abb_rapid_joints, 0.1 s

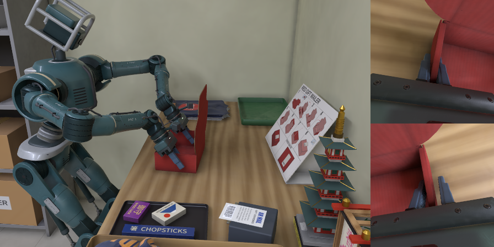R joints 86 37 -101 104 46 -69 77, 562 -146 37, 60 -4 -80, 1 -100 5, 25. L joints 96 27 -115 101 51 -62 91, 561 97 32, 60 1 -80, 1 -100 0, 10. Torso joints 316. Base. Camera 808 -1247 617, -19 92 -35, 98 20 -1
T_ROB_R: MoveAbsJ [85.6,37.5,-100.6,104.1,45.6,-69.0,77.2], vmax, fine, tool0;
T_ROB_R: g_MoveTo 25.1;
T_ROB_L: MoveAbsJ [96.1,27.1,-114.8,101.2,50.5,-62.2,91.4], vmax, fine, tool0;
T_ROB_L: g_MoveTo 9.6;
Set_torso [315.7];
Set_base [0.0,0.0,0.0];

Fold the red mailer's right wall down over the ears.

T_ROB_L: MoveAbsJ [96.5,26.6,-114.8,101.2,50.9,-63.6,91.5], vmax, fine, tool0;
T_ROB_L: g_MoveTo 29.6;
Set_base [0.0,0.2,0.0];
